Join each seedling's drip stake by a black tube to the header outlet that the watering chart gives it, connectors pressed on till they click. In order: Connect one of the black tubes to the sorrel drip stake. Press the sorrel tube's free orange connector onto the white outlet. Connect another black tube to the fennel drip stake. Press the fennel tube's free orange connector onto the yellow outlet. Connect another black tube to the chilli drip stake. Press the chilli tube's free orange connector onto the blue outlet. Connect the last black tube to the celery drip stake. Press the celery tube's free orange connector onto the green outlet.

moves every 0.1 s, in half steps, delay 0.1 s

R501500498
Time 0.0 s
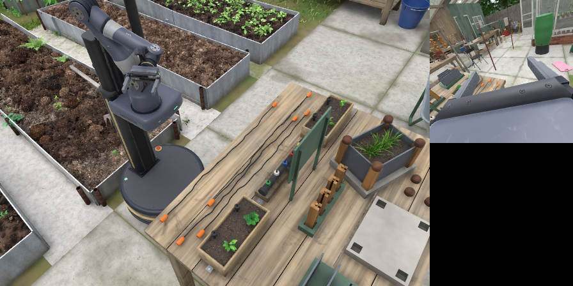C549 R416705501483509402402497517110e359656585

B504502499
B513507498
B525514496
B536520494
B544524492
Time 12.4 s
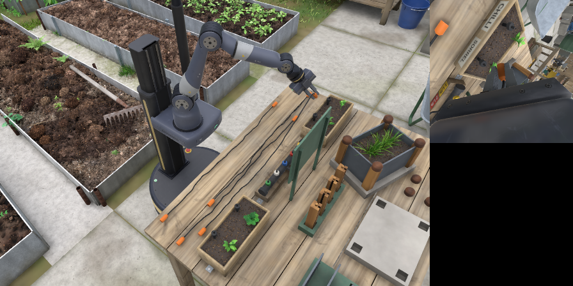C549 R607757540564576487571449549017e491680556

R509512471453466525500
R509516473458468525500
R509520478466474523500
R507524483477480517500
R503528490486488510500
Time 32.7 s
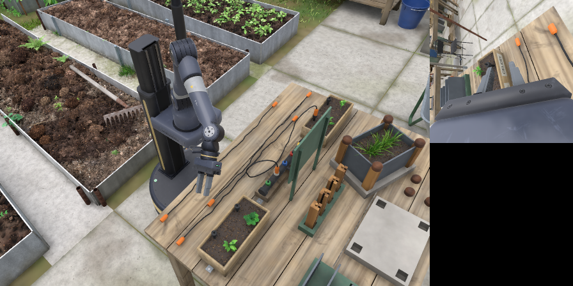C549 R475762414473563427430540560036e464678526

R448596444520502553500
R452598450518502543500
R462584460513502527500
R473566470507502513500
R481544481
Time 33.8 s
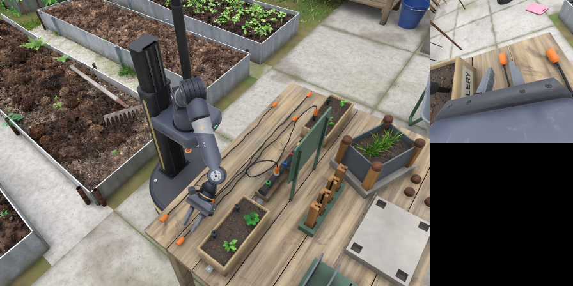C549 R460791398447557437423500564036e472701495

R469518468499500502500
R461528462
R464530465500502500500
R474530475
R483528485
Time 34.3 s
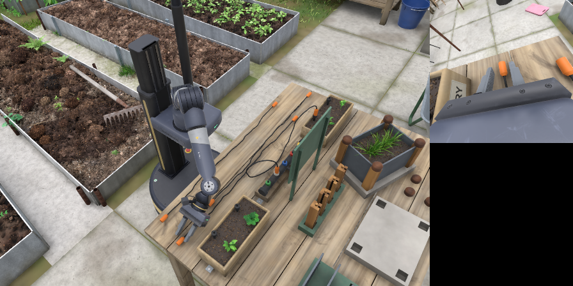C549 R452797390447557438424500565036e469707489

R492520494
R498514499
R499506502
hold
R499506502
hold
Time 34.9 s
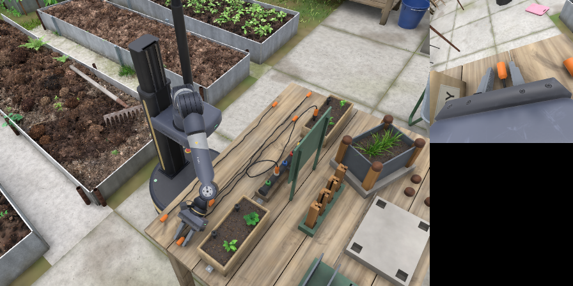C549 R451801388446557437424500565036e469711486

R499506502500500500464
hold
hold
hold
hold
hold
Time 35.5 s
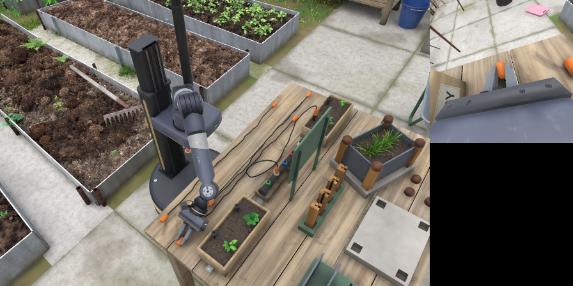C549 R451801388446556437424500565017e469711486

R499502502
R501484503
R503458504499500497500
R508430506494502490500
R517416511490504481500
R524416515482506466500
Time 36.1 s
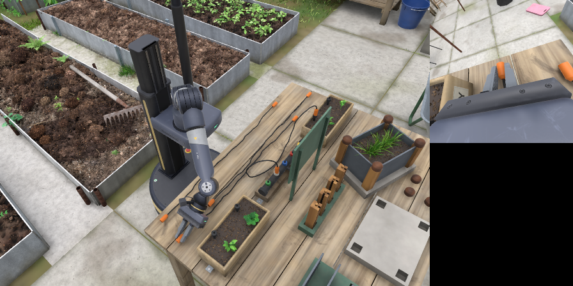C549 R452793389448557437424503565017e468706490

R531424518478508452500
R536432521479510446500
R542438524482512443500
R547442527485512442500
R550448529488514442500
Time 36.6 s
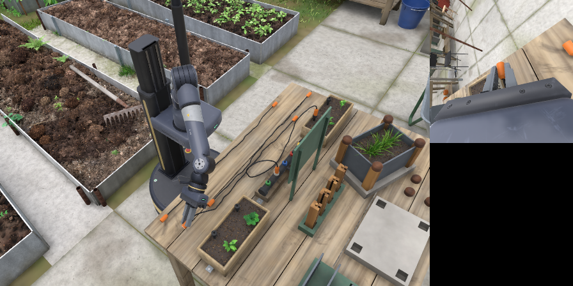C549 R461773394468563429441546567017e464691505

R554452530493516440500
R556458531497516442500
R558464532501516442500
R561470534505518442500
R562476532509518444500
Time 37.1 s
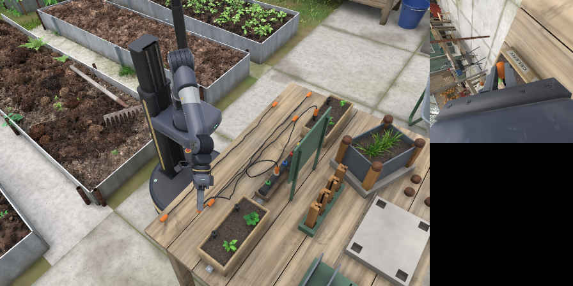C549 R476761402494569428486571569017e462682517

R564480533513520444500
R561486530519520447500
R560492527521522448500
R560500524524524449500
R557504521529524452500
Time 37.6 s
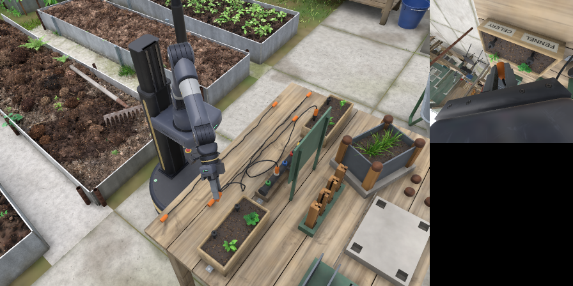C549 R495757411520576438539552576017e462680522

R552510513533526454500
R545514508533528459500
R535520502531524467500
R525522500526518475500
R514528498517512484500
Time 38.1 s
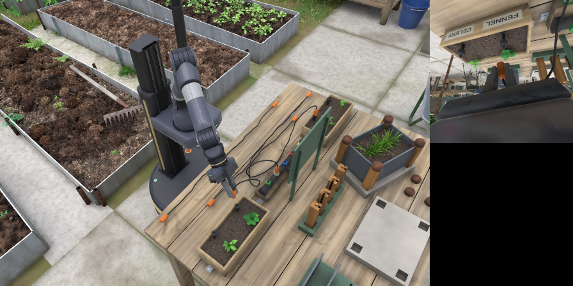C549 R507760413535581453568513572017e464683517

R507528499509508491500
R503522499
R500514500
R497508501500500500500
R497504501
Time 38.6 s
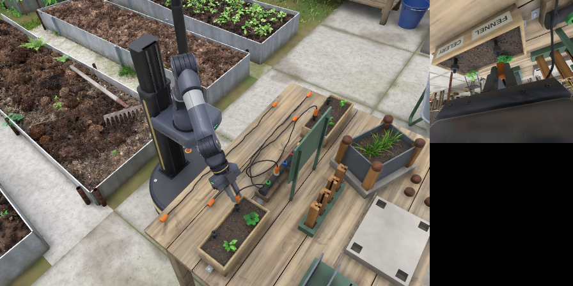C549 R509766413539582457573501568017e465685513

hold
hold
hold
R499506502
R497514501
R498516499
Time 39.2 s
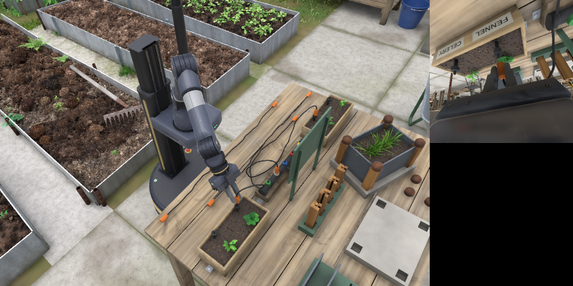C549 R509768413539582457574501568017e465686512

R500514500
R499512502
R499512502
R499514502502500501500
R499518502
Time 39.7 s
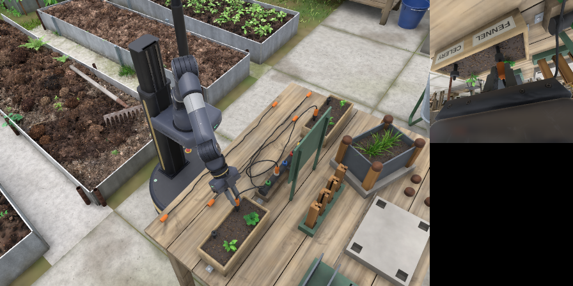C549 R509772412539582457574501568017e466687511

R499526502504500502500
R501538503507500504500
R501544503509500505500
R501550503510500507500
R501552503
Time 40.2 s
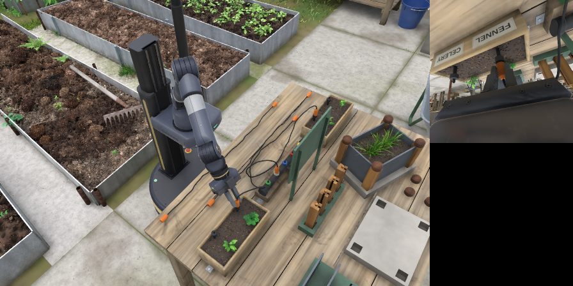C549 R509773412539582458574500568017e466688509

hold
R498526504504498502500
R498508504500498500500
R498500504499500502500
R498494504
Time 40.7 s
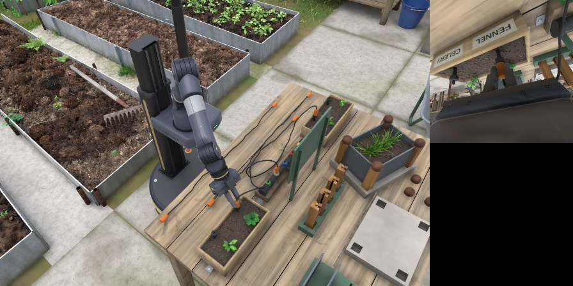C549 R509774412539582458574500568017e466688509

R498494504500500500500
hold
hold
R499498502
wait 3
R499498502500500500519
hold
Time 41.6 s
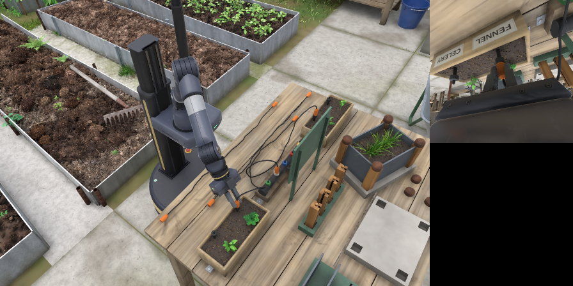C549 R509774412538582458574500568020e466688509

hold
hold
R498498504
R491482513
R480462526
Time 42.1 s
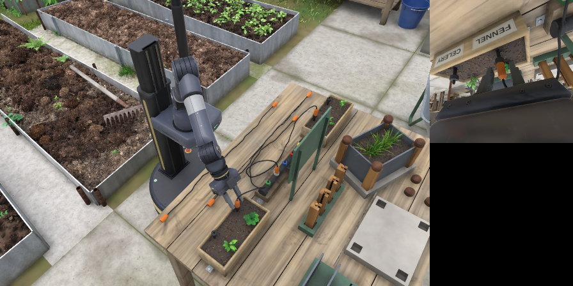C549 R509774413538582458574500568036e466687510

R473440547503502495500
R470424566509506487500
R479416584518512478500
R492418597527518469500
R510426607534520466500
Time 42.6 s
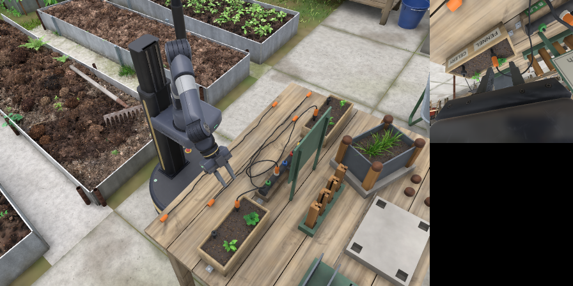C549 R503755429546580462577485562036e459678526

R525432612540520467500
R543446617545518469500
R556462617546516472500
R566474616548516478500
R575484616550516481500
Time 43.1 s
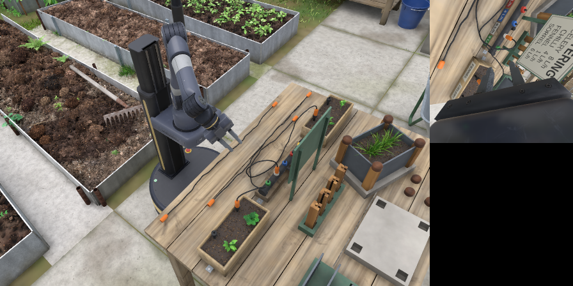C549 R515740463564575485576442529036e454672550

R580498610551514484500
R586506608552514487500
R588516604554512492500
R588524600554510496500
R590534596554510501500
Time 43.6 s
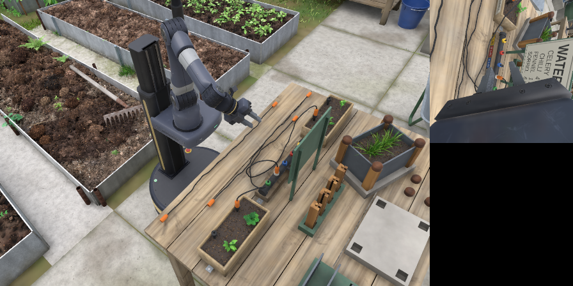C549 R537742492570570511571431488036e455671553

R588540595552510504500
R585548592552510509500
R584556589553508512500
R580564585552508516500
R576570580551508520500
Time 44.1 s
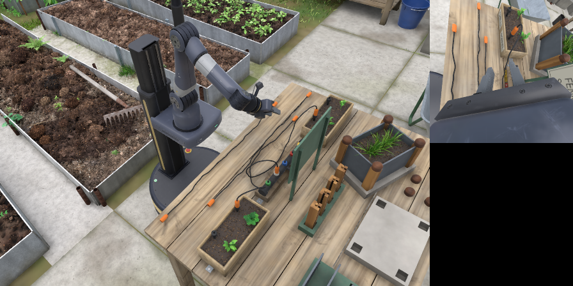C549 R558754514567566535574449455036e465673546

R570580577551506524500
R563588574549506528500
R555592567542506527500
R545594560533504524500
R534584547519502516500
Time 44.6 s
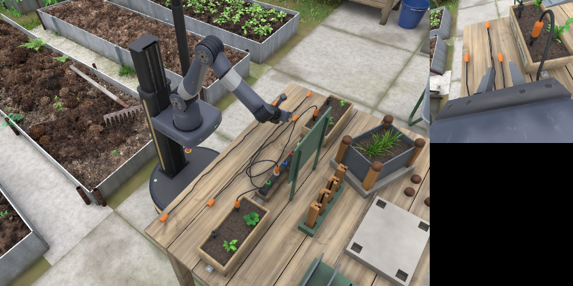C549 R575777534554561558577491437036e489683535

R526570536509502509500
R517548524505500503500
R509530514
R503514506
hold
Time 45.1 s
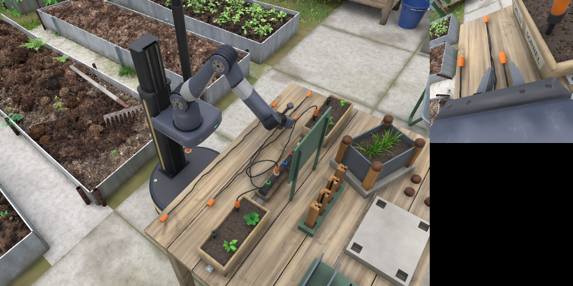C549 R581791541551559562577501437036e503692531

hold
hold
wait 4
R512508515500502500500
R528518533
R537524542498502499500
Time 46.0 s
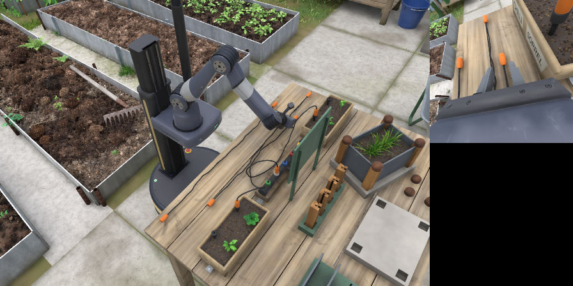C549 R583793543551560562577501436036e504693532

R533528540498502499500
R525528531
R515526519500502500500
R505520507
R499516502
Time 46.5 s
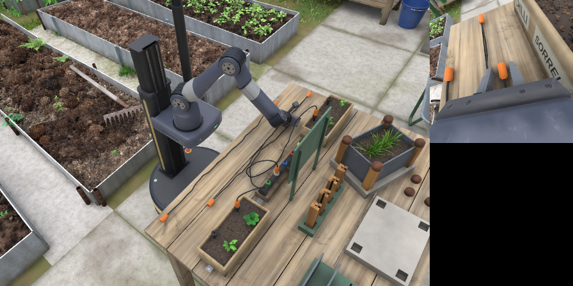C549 R591800551552560561576500435036e511698535

hold
hold
R498506499500500500464
hold
hold
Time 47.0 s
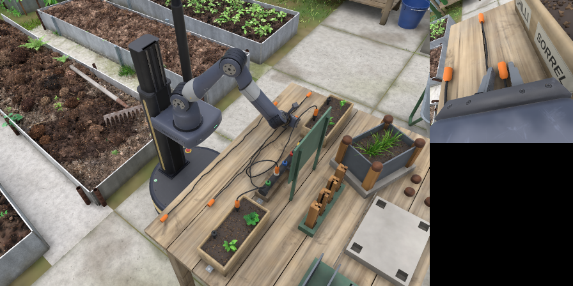C549 R590801552552559562576501435028e513699535

hold
hold
hold
R501502498
R501482498
R500456496
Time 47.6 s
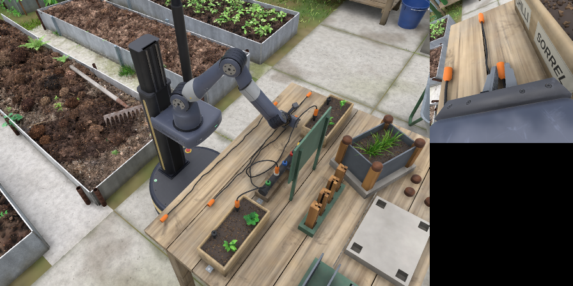C549 R591800551552559561576500435017e512698535

R497422494496500498500
R495402488494500495500
R494396481478500482500
R495400470459500470500
R493406462449500469500
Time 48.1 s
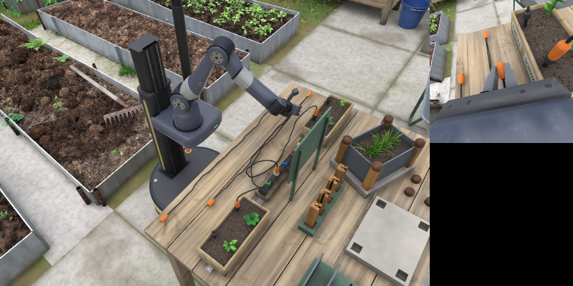C549 R590778548558561553575485436017e500688540

R491416457445500471500
R489424452444498478500
R489432447441498483500
R488444442440496489500
R486454436439496495500
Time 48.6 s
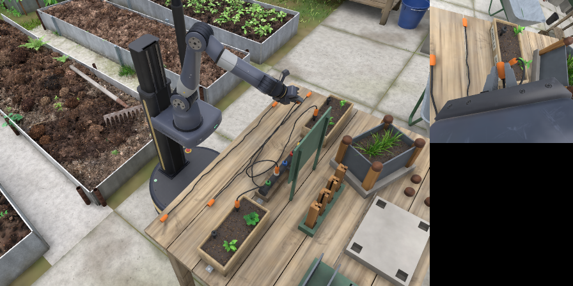C549 R588758535572567520568439459017e479676549

R485462434438496502500
R485472434440494507500
R486482432442492512500
R487492430443492518500
R487502430444492525500
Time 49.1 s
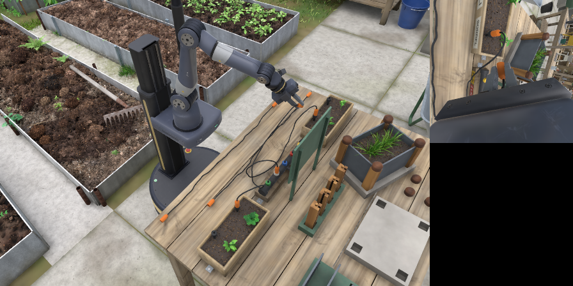C549 R584750517568572485573432501017e472674552

R488512433448492531500
R490524436451490538500
R493532440454488541500
R497542444461486545500
R502548454467486546500
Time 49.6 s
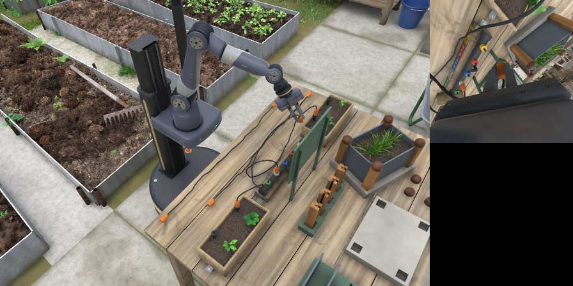C549 R582757498543578455589473537017e483678549

R504558466476488542500
R505562478484490530500
R502552488493494517500
R499538497497498505500
R497524501499500502500
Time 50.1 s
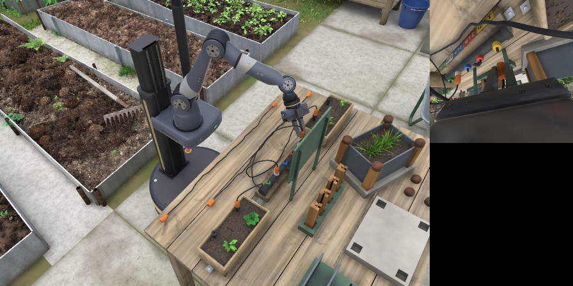C549 R584770492527580447589500546017e496684546

R497514501
R498506499
R498504499
hold
hold
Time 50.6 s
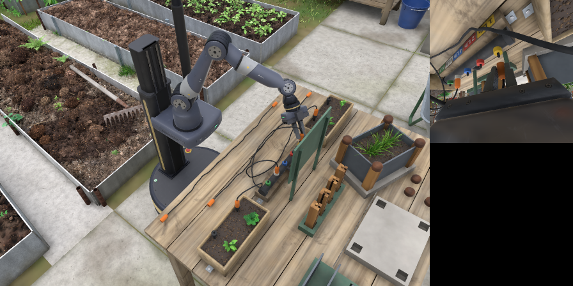C549 R584774492527580447589500546017e498685546

hold
R498508499
R496518498
R496520498
R498514499
R498512499
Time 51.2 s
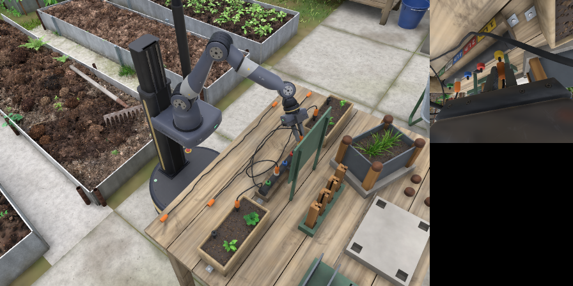C549 R584777492527580447589500546017e499686545

R498510499
R498512499
R496518500502500501500
R494526499503500504500
R492534498504500505500
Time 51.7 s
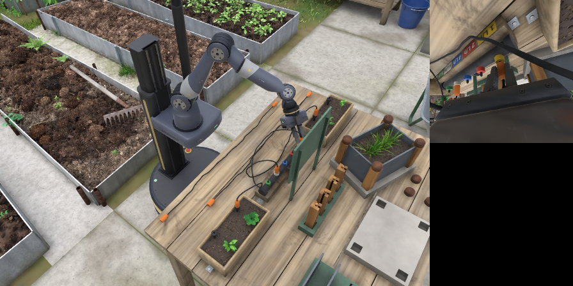C549 R584780492527580447589500546017e500687545

R490542497505500507500
R490542497507500508500
R490546497
R490544497
R494528499504502505500
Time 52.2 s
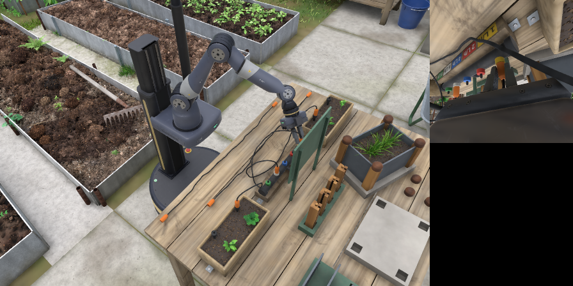C549 R584781492527580447589500547017e501687544

R497510501502502501500
R497502501500502500500
R497496501
hold
hold
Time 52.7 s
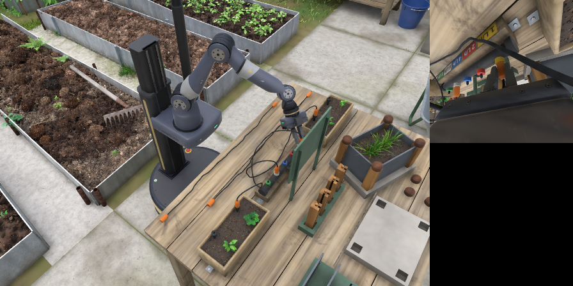C549 R584781492527580447589501546017e501687544

R497496501501500498519
hold
R497496501500500500500
hold
hold
hold
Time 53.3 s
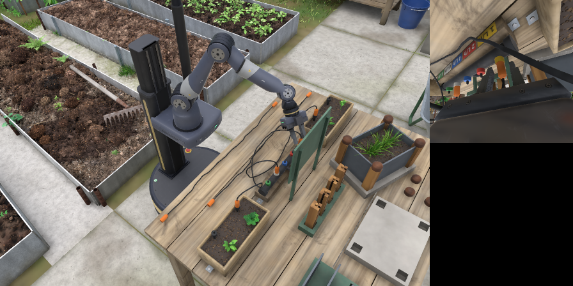C549 R584781492527580447589500546036e501687545

R494490508
R486472522
R480450542502502496500
R477430562508504489500
R473418578516508481500
R474414588526510473500
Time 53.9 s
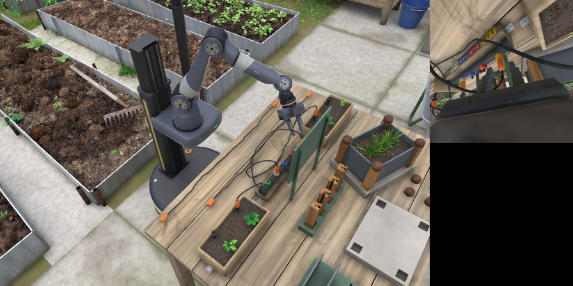C549 R580771501530580448589496544036e492681549

R481418596535514468500
R490424601542518468500
R499434606546520468500
R508452601552520470500
R519470598554520474500
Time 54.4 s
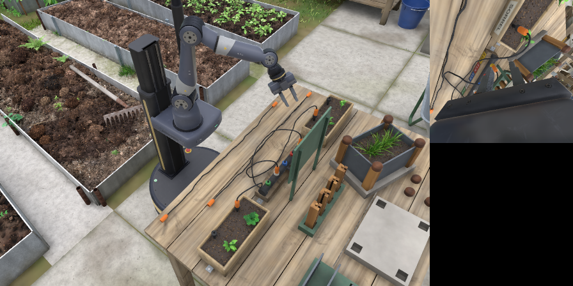C549 R577749530549583472587455520036e468673558

R527486591557520478500
R533506585558520480500
R539522581560518484500
R543536574562516489500
R544546568562514494500
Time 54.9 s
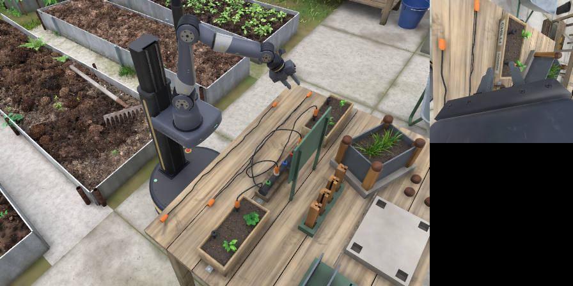C549 R585749554561579506577442476036e472674558

R544556563562510498500
R543564561562508503500
R540570557561506509500
R538576556561504514500
R540582553554502517500
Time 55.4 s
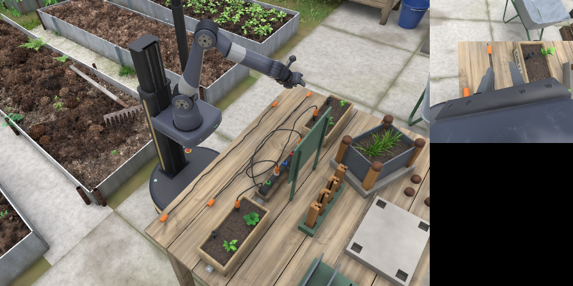C549 R596764570561569539575465444036e488679556

R538590552549500519500
R532586546535500516500
R526570536518500509500
R518552525509500505500
R512536515
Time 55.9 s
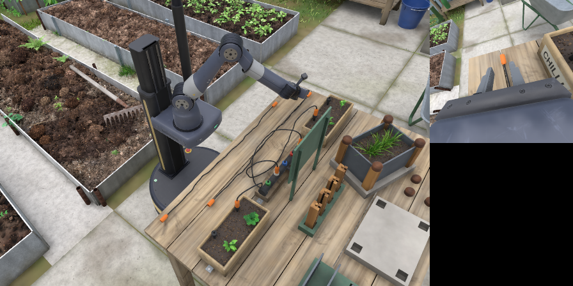C549 R606786584553558562577499436036e512695554

R505520507
hold
R497498501
hold
hold
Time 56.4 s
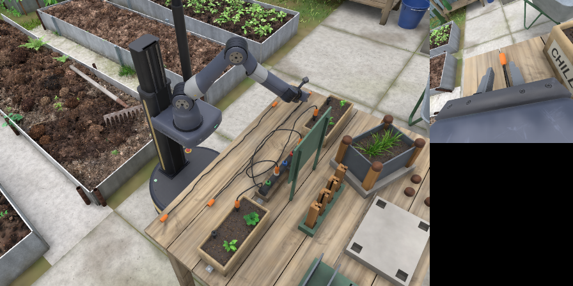C549 R608791586552558563577500436036e516698554

R514508516
R529518531
R533526540500498500500
R531528536
R524530528
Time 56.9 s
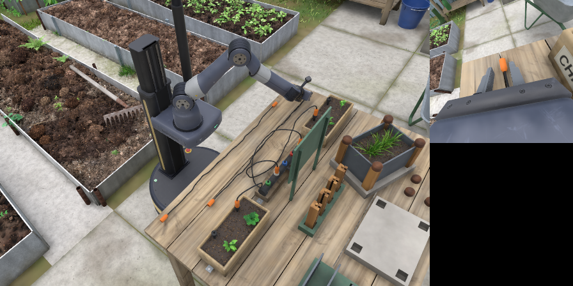C549 R614796593552558563578500437036e522705558

R514526516
R505520507501500498500
R499514502
R498508499
hold
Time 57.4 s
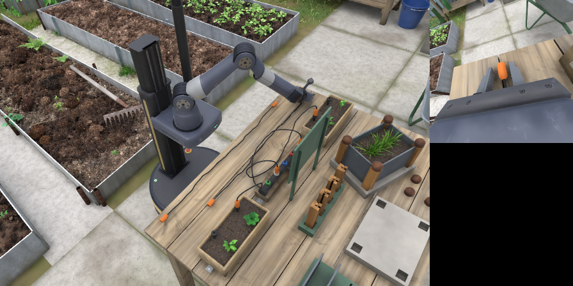C549 R617801596552557564578500437036e525709559

hold
R498506499497500501464
hold
hold
hold
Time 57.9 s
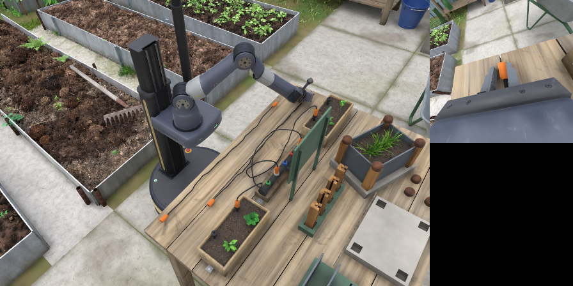C549 R616801597551557564578501437018e525709560

hold
R502506496498502499500
R502494496
R502472496
R501440494496498495500
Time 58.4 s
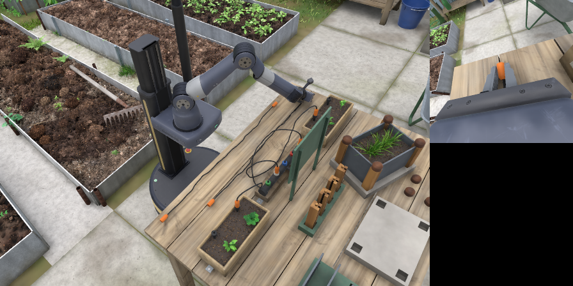C549 R617800596552557563577500437017e525709560

R498418490488496489500
R500414487476494481500
R502418483461490471500
R503426477452488466500
R505432473450486467500
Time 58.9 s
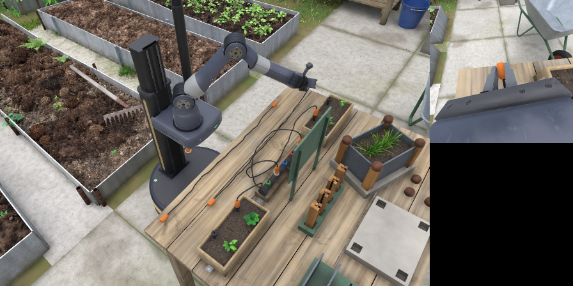C549 R618778592560561551578467447017e513695561

R505440473450486471500
R507444470446484474500
R506450467443484479500
R506454463443482484500
R506458463444480487500
